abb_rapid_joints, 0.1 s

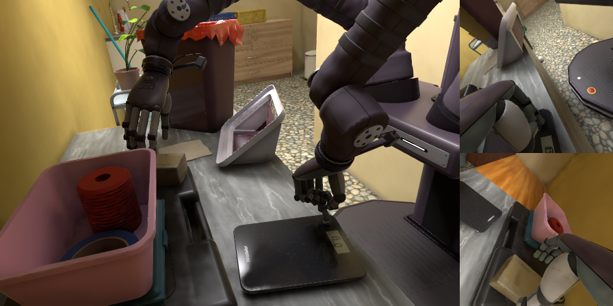R joints -10 54 12 63 -5 41 -58, 758 -8 184, 16 -6 -99, 36 93 0, 83, tips 15 -6 141, 21 91 141, 4 93 141, -12 93 136, -28 96 121. L joints 11 31 11 123 4 24 -89, 450 188 37, -2 17 -99, -10 98 17, 0, tips 22 -46 90, 15 -43 141, 7 -35 80, -8 -32 70, -22 -32 63. Torso joints 388. Camera 730 628 447, -18 -88 -45, -96 25 -10
T_ROB_R: MoveAbsJ [-9.7,54.0,12.3,63.0,-4.7,40.5,-58.4], vmax, fine, tool0;
T_ROB_R: g_MoveTo 82.7;
T_ROB_R: Set_thumb [15.3,-6.0,140.7];
T_ROB_R: Set_index [20.9,90.6,140.6];
T_ROB_R: Set_middle [4.1,92.6,140.5];
T_ROB_R: Set_ring [-12.4,93.1,135.9];
T_ROB_R: Set_little [-27.6,95.8,121.0];
T_ROB_L: MoveAbsJ [11.2,30.7,11.0,123.0,3.5,24.5,-89.4], vmax, fine, tool0;
T_ROB_L: g_MoveTo 0.0;
T_ROB_L: Set_thumb [21.6,-46.5,89.5];
T_ROB_L: Set_index [15.4,-43.0,140.9];
T_ROB_L: Set_middle [6.6,-35.0,79.9];
T_ROB_L: Set_ring [-8.4,-31.8,70.1];
T_ROB_L: Set_little [-22.0,-31.8,62.9];
Set_torso [388.2];

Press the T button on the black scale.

T_ROB_R: g_MoveTo 79.0;
T_ROB_R: Set_thumb [15.3,-2.0,140.7];
T_ROB_R: Set_index [20.9,87.7,140.6];
T_ROB_R: Set_middle [4.1,89.6,140.5];
T_ROB_R: Set_ring [-12.4,92.8,135.9];
T_ROB_R: Set_little [-27.7,95.9,121.0];
T_ROB_L: MoveAbsJ [11.6,31.8,10.9,122.7,3.3,23.5,-89.9], vmax, fine, tool0;
T_ROB_L: Set_thumb [21.5,-46.3,89.5];
T_ROB_L: Set_index [15.5,-42.1,140.5];
T_ROB_L: Set_middle [6.6,-35.1,79.9];
T_ROB_L: Set_ring [-8.5,-31.8,70.0];
T_ROB_L: Set_little [-22.0,-31.9,62.9];
